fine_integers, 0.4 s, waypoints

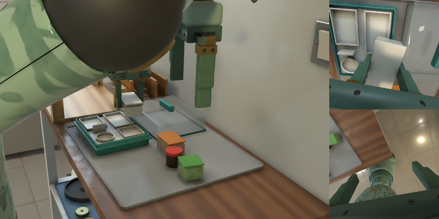R 440 -139 322, 0 0 -100, 0 -100 0, 110. L 441 367 105, 0 -1 -100, 100 8 0, 50. Base. Camera 265 -656 503, 24 89 -38, 97 -26 1
44028,-13945,32222,-31411,-8,29,11000,44091,36713,10507,21239,23019,-117,4982,0,0,0

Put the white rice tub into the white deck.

44032,-13972,32219,-31415,-7,13,11000,41546,39838,9150,19496,24598,-156,4684,-2,0,0
